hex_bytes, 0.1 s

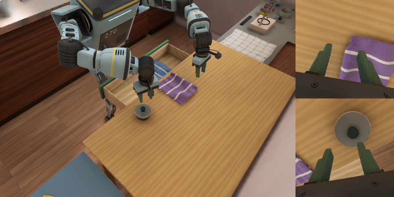R -1 761 617, -1 100 0, -89 0 -47, 44. L 308 767 810, 14 99 -9, -68 3 -73, 46. Base. Camera 1745, 1 78 63, 100 -1 0

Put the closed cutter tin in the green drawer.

8008008008008008009927FC7FC7FA80080080095C801794800
